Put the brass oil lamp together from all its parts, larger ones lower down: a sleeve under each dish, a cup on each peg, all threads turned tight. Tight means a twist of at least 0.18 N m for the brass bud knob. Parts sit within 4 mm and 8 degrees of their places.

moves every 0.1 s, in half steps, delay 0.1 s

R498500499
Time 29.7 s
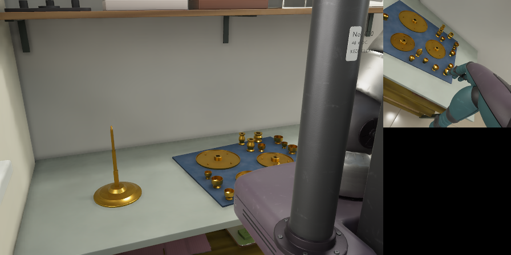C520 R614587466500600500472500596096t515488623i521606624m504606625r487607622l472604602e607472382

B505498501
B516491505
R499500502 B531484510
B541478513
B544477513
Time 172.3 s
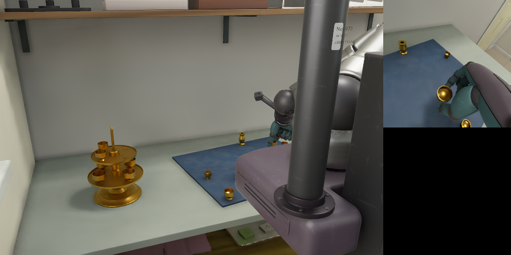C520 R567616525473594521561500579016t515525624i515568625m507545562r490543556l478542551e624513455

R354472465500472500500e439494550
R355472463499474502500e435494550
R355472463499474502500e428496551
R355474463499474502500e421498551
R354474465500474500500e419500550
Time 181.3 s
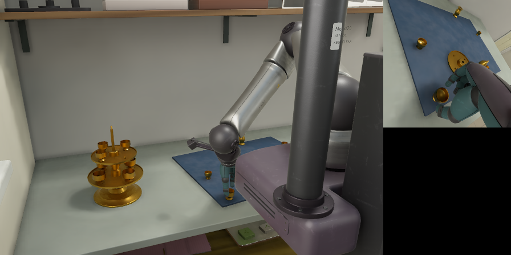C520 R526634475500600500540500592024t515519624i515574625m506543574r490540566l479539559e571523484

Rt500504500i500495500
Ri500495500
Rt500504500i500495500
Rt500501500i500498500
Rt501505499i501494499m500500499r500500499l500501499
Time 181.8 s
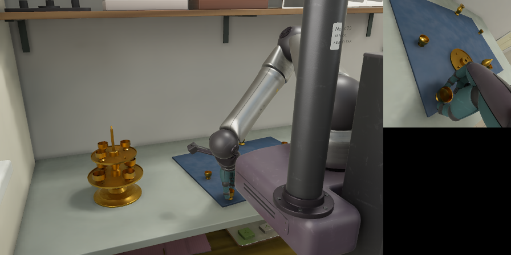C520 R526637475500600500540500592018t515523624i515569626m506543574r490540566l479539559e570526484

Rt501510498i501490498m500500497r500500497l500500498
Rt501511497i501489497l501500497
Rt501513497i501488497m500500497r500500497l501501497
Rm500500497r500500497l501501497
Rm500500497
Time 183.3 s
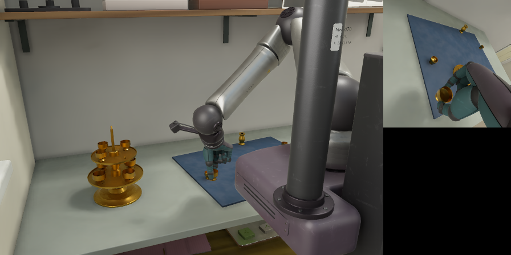C520 R513620476501600500532500595016t515525624i515567625m506544563r490542556l478541551e567514481

R356444505499472502500e425494492
R356444505501472503500e426496490
R355444507501472503500
R355444507502472501500
R355444507500472500500
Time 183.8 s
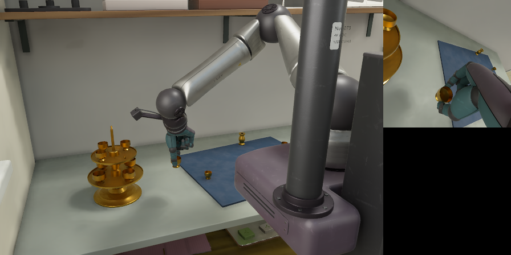C520 R485609477500600500514500599016t515525624i515567625m506545563r490542556l478542551e553512479

R356444505500472500500e425506483
R356446505499474502500
R362454506499474502500
R387476505501478503500
R416500503501484503500
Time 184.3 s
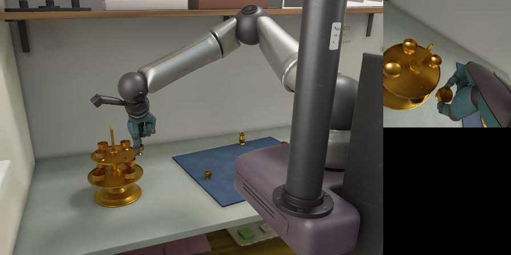C520 R454599479501600500495501600016t515525624i515567625m506545563r490542556l478542551e538512475

R452510501502490501500
hold
hold
hold
R503500499
hold
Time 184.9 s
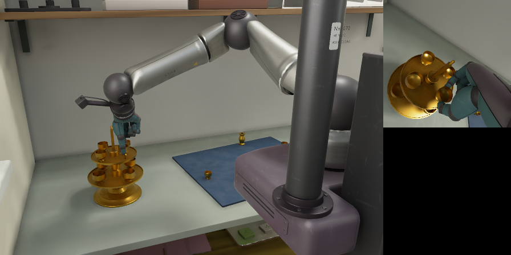C520 R445600479501600500489500599016t515525624i515567625m506545563r490542556l478542551e531515474

R503500499
R504506500
R504514502
R504520502
R502518501
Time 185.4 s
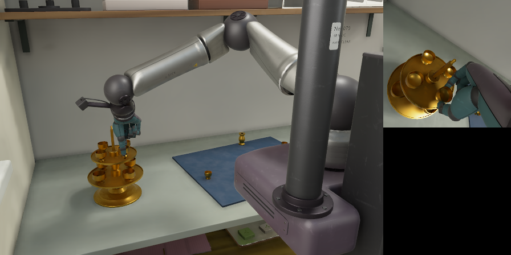C520 R445601479501600500489500599016t515525624i515567625m506545563r490542556l478542551e530516474

R503512499
hold
hold
hold
Rt500509498i501491498r500501500
R503498499t500503500i500497500
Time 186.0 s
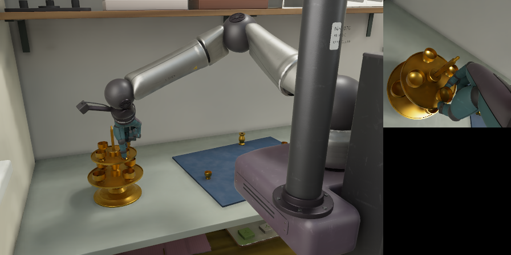C520 R445603480501600500489500599016t515525624i515567625m506545563r490542556l478542551e530517474

Rt500499500i500501500r500499500
Rt500497500i500503500r500499500
R503496499t500495500i500505500
R503490499t501493500i501508500m500499505r500499504l500498504
R503470499t501496500i500506500m500498507l500499503
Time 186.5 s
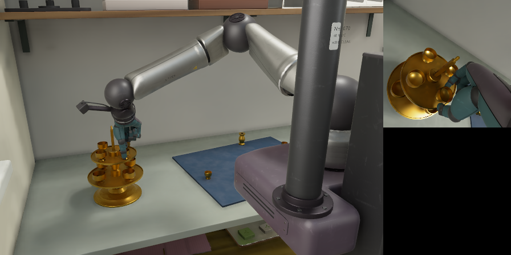C520 R445603480501600500489500599023t514520624i515571626m506545563r490542556l478542551e530517474

R507450503499500502500i500503500m500498508r500499507l501498506e518478499
R522448518500504504500m500500506l501499503e534478506
R544460539499510508500t500501500i500499500m500501504r500499503l500500502
R571482563500518511500m500501503r500500502l500500502
R590500583500524515500r500500502
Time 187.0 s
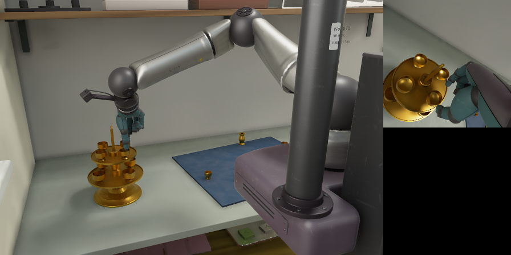C520 R448596483498600500491500600027t515518624i515576626m506543573r490540563l478540556e534514475

R603512595499526517500t500501500r500500502
R609520600499526517500r500500502l501500502e606504526
R611522601501528518500e606508522
R611522601501528518500e604510517
R611522601504528517500e602510512
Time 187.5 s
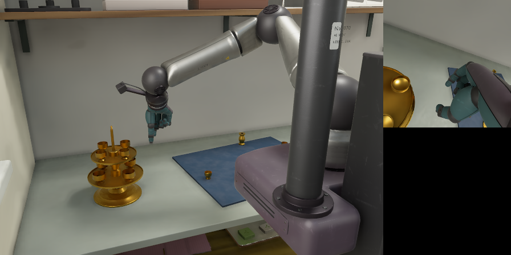C520 R467599501487599501509500600026t515519624i515576626m506543574r490540566l479539559e553512479

R611522601504528517500e597512507
R611522601504528517500e594516504
R611522601505528518500e593518501
R611522601505528518500
R611522601505528518500
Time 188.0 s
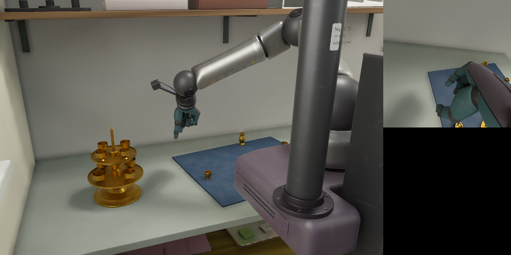C520 R487603521477597506527500596026t515519624i515576626m506543574r490540566l479539559e572515481

R609522600506528516500
R609522600508528517500e572528494
R609522600508528517500e568532495
R609522600508528517500e563536495
R609522600509528515500e557538494
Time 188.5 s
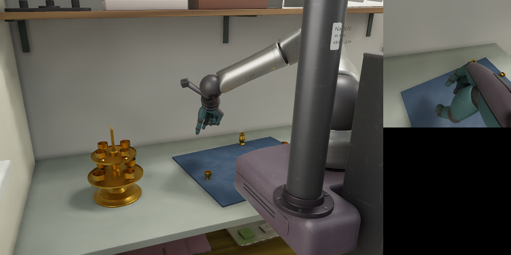C520 R508608541468594515544500590026t515519624i515576626m506543574r490540566l479539559e587519480

R609524600511528516500
R607524599511528514500
R607522599511528514500
R607522599511528514500e534546497
R608522597511528514500e529550499
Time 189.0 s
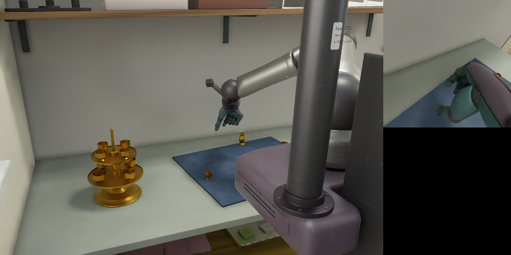C520 R528612561463589528560500580026t515519624i515576626m506543574r490540566l479539559e596526479

R608526597511528514500e523558501
R604530593512526512500
R586540579511522509500
R564546558510518507500
R538538534
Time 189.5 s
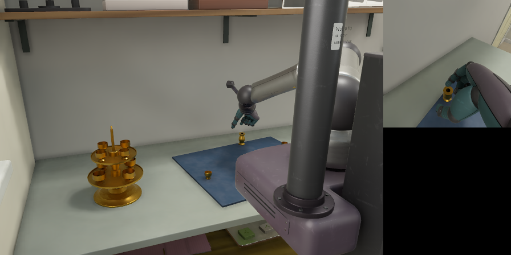C520 R547618580462583540573500569026t515519624i515576626m506543574r490540566l479539560e601536479

hold
hold
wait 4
R499498497
hold
hold
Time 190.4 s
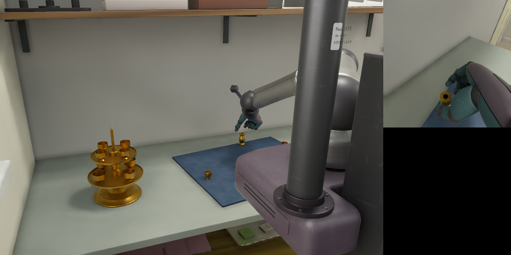C520 R550622583462582543575500566026t515519624i515576626m506543574r490540566l479539560e600541480

R504514502
R510530507
R512542507
R510544507
R506542502
R503540499t500504500i500494500
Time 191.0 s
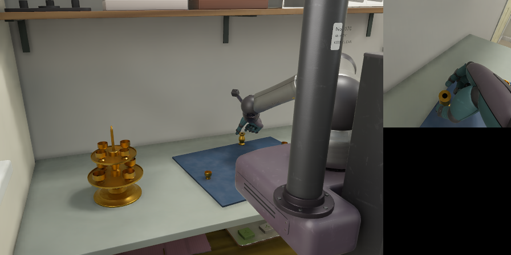C520 R552627584462582543575500566026t515519624i515576626m506543574r490540566l479539560e599544480

R501540498
R501538498t500504500i500494500e493532501
R501528498t500504500i500494500e496528500
Rt500504500i500494500
Rt500504500i500494500
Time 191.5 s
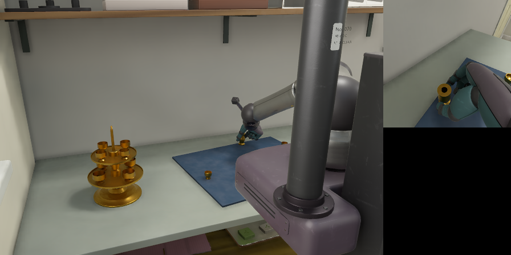C520 R552634585462582543575500566019t515523624i515570626m506543574r490540566l479539560e598550481

Rt500504500i501493500
Rt500501500i500496499
Rt500507498i501490497m500500499r500500498l500500499
Rt501514496i502486495m500500497r500500497l500500497
Rt501517496i502485495
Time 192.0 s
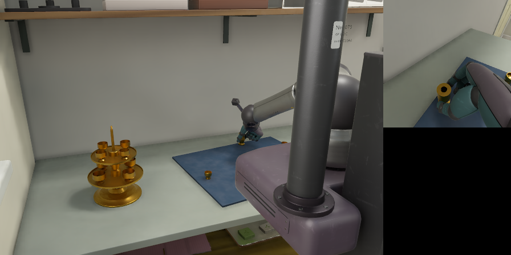C520 R552636585462582543575500566014t515525625i515564626m506543574r490540566l479539559e598551481

Rt501517496i503485495m500500497r500500497
Rm500500497r500500497l501501498
Rm500500497l501501498
Rm500500497r500500497l501501498
Rm500500497l500500498
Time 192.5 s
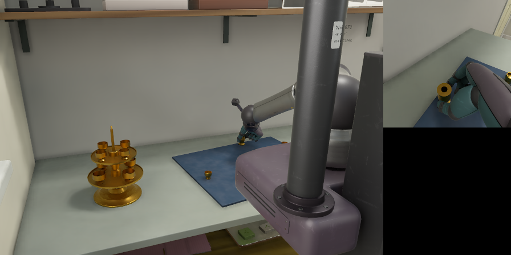C520 R552636585462582543575500566012t515526624i516563625m506544569r490540561l479540555e598551481

Rt501514497i501487496m500500497r500501497l500500498
R499492497t501507498i500493498m500500497l500500498
R499468497r500501498l500501498
R494438493m500501498r500501499
R477414477500494500500m500501499r500501499
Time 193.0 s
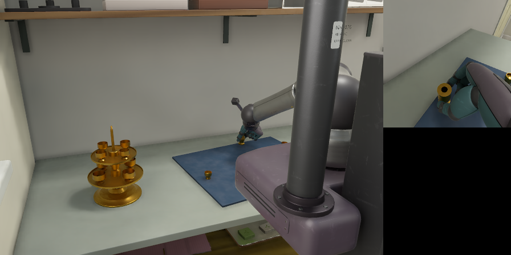C520 R552635585462582543575500566013t515526624i516564625m506544565r490541558l479541552e598550481

R453404458500488500500
R428414436500482500500t501510498i501491498r499501499e518434488
R410428422500478500500t501511498i501490497e514444489
R400440413500476500500t501513497i501488496m500500499e506452492
R395446411500474500500t501514497i502486496r500501499e498456495
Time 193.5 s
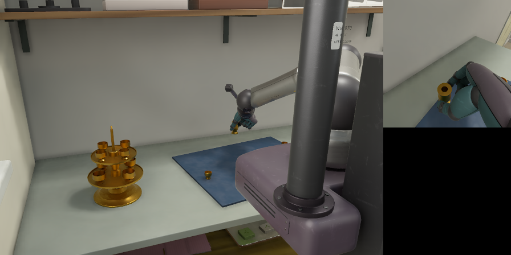C520 R543619577459582540570500571013t515526624i515564626m506545564r490542557l478541552e601538479

R394448408499474502500t501516496i502485495e493458497
R394448408499474502500i503484495e488458497
R394448408499474502500l500500499e483460499
R394448408500474500500t502516496e478462501
R393448410500474500500e472466503
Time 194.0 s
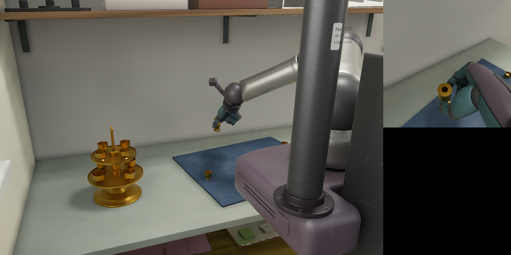C520 R521608558452582532556500583013t515526624i516563625m507545563r490543556l478541551e601529478

R394450408500474500500e468464504
R393450410500474500500e465466505
R394450408500474500500e461466505
R393448410500474500500e461468505
R394448408500474500500e455468504
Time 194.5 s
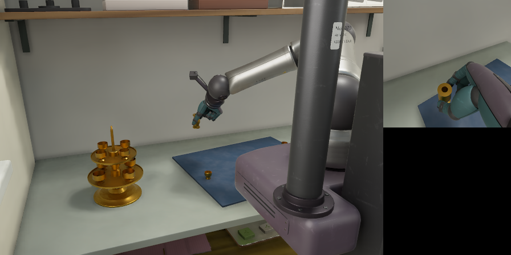C520 R500599541448582524541500591012t515527624i516563625m507545563r490543556l478541551e595522478

R394448408500474500500e450470504
R394448408500474500500e447472506
R393448410500474500500
R395448411500474500500
R395450411499474502500
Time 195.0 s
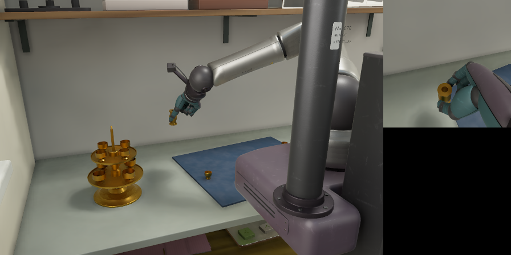C520 R479590523445582515525500597012t515527624i516563625m507545563r490543556l478541551e585516479

R394450408499474502500e436482503
R394450408500474500500e434484502
R394448408500474500500e430484500
R395448411500474500500e427482497
R395448411499474502500e425486496
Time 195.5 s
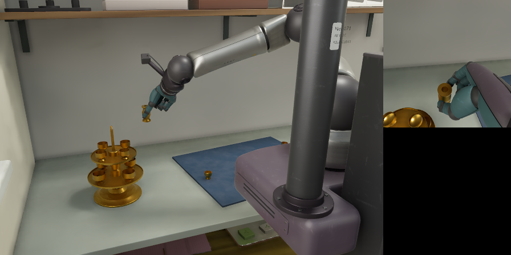C520 R460581508443582506510500600012t515527624i516563625m507545563r490543556l478541551e573512480

R397450412500474500500e424488493
R400458413500476500500e424492493
R418480427500480500500
R441502446499484502500
R466512468
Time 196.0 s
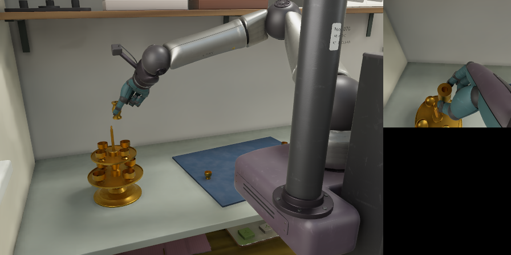C520 R439573490443582496492500600012t515527624i516563625m507545563r490543556l478541551e558509479

hold
hold
hold
Rt503516495i501485495
hold
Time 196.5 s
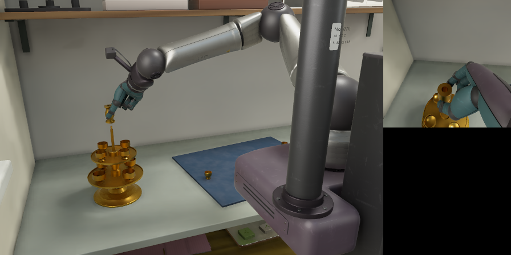C520 R436575487443582494489500599012t515527624i516563625m507545563r490543556l478541551e554511479

hold
hold
R505498498
R507498499
hold
hold
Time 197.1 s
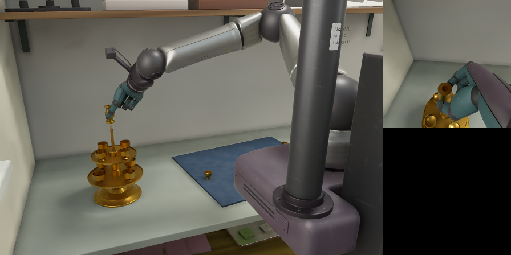C520 R436575487443582494489500599012t517527624i515564625m507545563r490543556l478541551e555511479

R504496500
Rt500515496
hold
hold
R503504499504500500500
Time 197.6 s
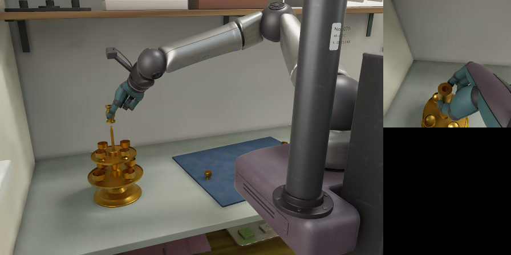C520 R436575487443582494489500599012t516527624i515564625m507545563r490543556l478541551e555511479

R500514496509500500500
R501522494511500500500
R501528494
R502528496506500501500
R503530499
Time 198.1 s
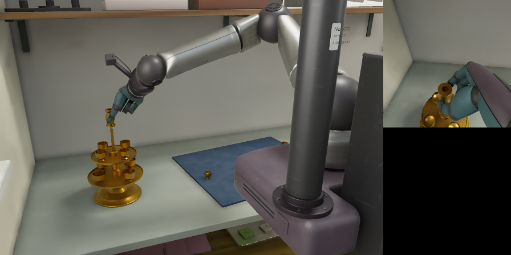C520 R436578487443582497489496599012t516527624i515564625m507545563r490543556l478541551e553512479

R503524499
hold
hold
hold
hold
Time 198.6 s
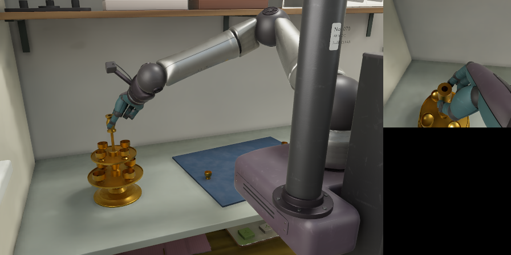C520 R436582487443582498489494599012t516527624i515564625m507545563r490543556l478541551e552514480

R503520497
R503544497
R503568497e489546515
R503578499
R503572499
R503556499
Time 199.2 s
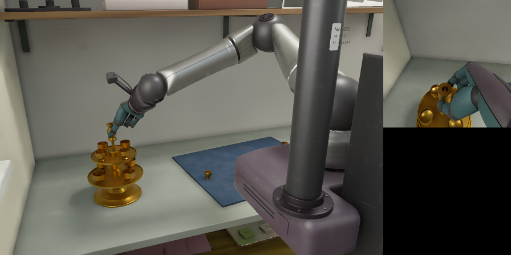C520 R436591487443582498489495599012t516527624i515564625m507545563r490543556l478541551e550519481

R503534497
R503516499
hold
hold
hold
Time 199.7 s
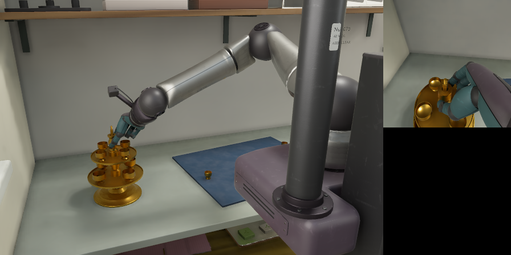C520 R436598487443582498489494599012t516527624i515564625m507545563r490543556l478541551e549524482

Rt500508498i501492498
R503496499t499500500i500499500
Rt500498500i500502500
Rt500496500i500504500
Rt500493500i500509500m500500502r500499502l500499501
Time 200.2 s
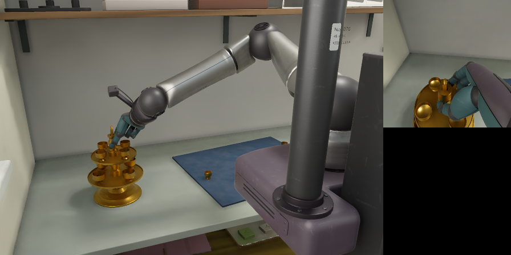C520 R436598487443582498489494599015t516525624i515566626m507545563r490543556l478541551e549523482

R505492498m500499507r500497503l501498505
R522476501t499498501i500505500m500499509r500498506l500499504
R542460503m500499507r500499504
R573458508500506500500m500500505l501500505e568462499
R597470512499512497500t500497500i500503500r500500502l501499504e579466499
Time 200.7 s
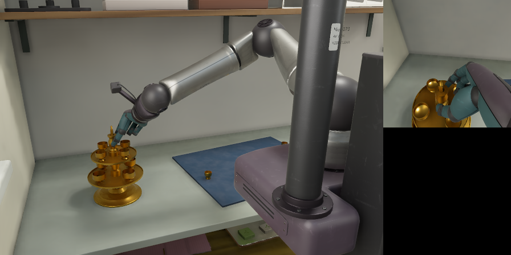C520 R439595487443582498489494599023t515520625i515574626m507543572r490541561l478540555e551521482

R618496514497518497500r500500502l501499504e583478499
R629520515498522495500r500500502e579490499
R635536515498526495500r500500502e579496499
R638542514499528493500r500500502e577500499
R638542514499528493500r500500502e576502496
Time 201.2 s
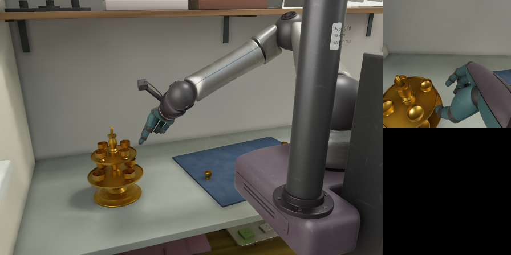C520 R459595490445583504500496600028t515517625i515577626m507543574r490540564l479539559e566517482

R638544514497528492500e575504493
R637544516496528494500e578504490
R637544516496528494500e579506489
R637544516496528494500e581508485
R638544514496528494500e580508482
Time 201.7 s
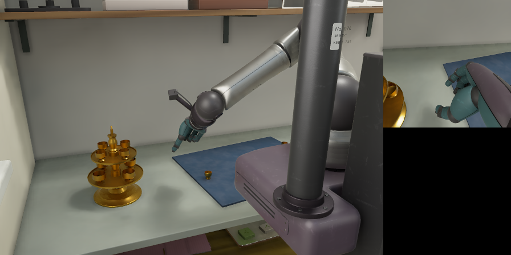C520 R488604494450586513520497598028t515517625i515577626m507543574r490540566l479539560e581517481

R638546514496528494500e581508479
R638544514496528494500e578508475
R637544516496528494500e580508471
R637544516496528494500e579508469
R637546516496528494500e581508465
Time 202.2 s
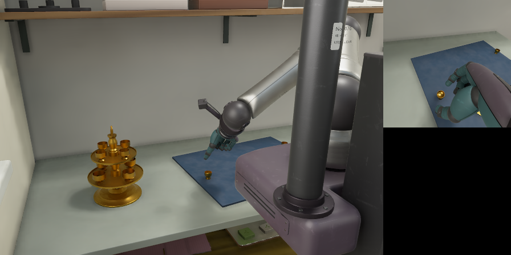C520 R514613498456588519538499592028t515517625i515577626m507543574r490540566l479539560e597519477

R637546516496528494500e578508462
R635548515495528496500e574510460
R629550515495526496500e570514460
R606556511495522496500e556526472
R579558508497516497500
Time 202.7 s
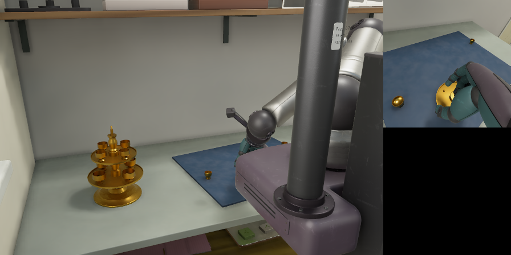C520 R540623501463590524554500584028t515517625i515577626m507543574r490540566l479539560e612521469

R547546503
hold
hold
hold
hold
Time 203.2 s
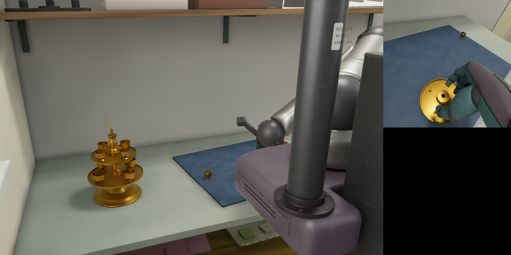C520 R548630502465590525558500581028t515517625i515577626m507543574r490540566l479539560e617526467

hold
hold
hold
R496500498
hold
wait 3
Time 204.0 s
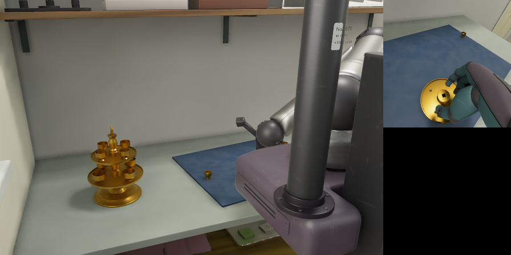C520 R547630502466591525558500581028t515517625i515577626m507543574r490540566l479539560e617526468

R505518504
R509536510500502500500t500506500i500494500
R510550511
R507548509i500494500
R506534502t500505500i500493500
R502518501t500505500i500493500
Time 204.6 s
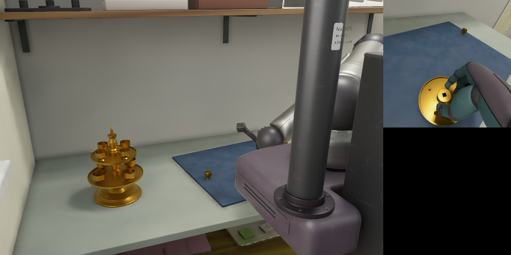C520 R549636504466591525559500581020t515522625i515571626m507543574r490540566l479539560e616531469

Rt500505500i500496500
Rt500501499i500496499
Rt500510498i501488497m500500499r500500499l500500499
Rt501519494i503480493m500500497r500500497l500500497
Rt502526492i504475491l501500497
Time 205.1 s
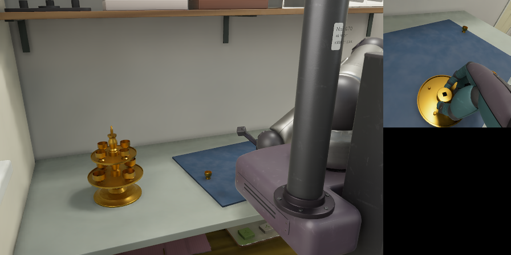C520 R549638504466591525559500581016t515525625i515567626m507543574r490540566l479539559e616533470

Rm500500497r500500497
Rm500500497r500500497l501501497
Rm500500497
Rm500500497r500500497
Rm500500497r500501497l500500498
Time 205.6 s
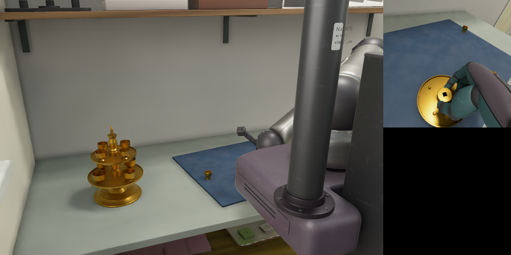C520 R549638504466591525559500581014t516526624i515566625m507544568r490540561l479540555e616533470

hold
Rm500500497r500501497l500500498
R501496498
R499474497e505478493
R494446498m500501498r499501499l500501499e503456488
R474414495500498500500e490432489
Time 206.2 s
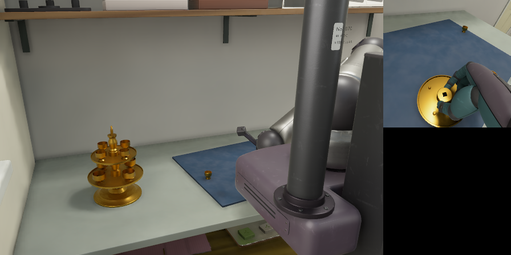C520 R549638504466591525559500581014t515526624i515566625m507544564r490541557l479540552e616533470

R448394488e471420496
R416396483500496500500e446430514
R390406478500494500500e424448528
R373420476500492500500e409464539
R367424475e404472541
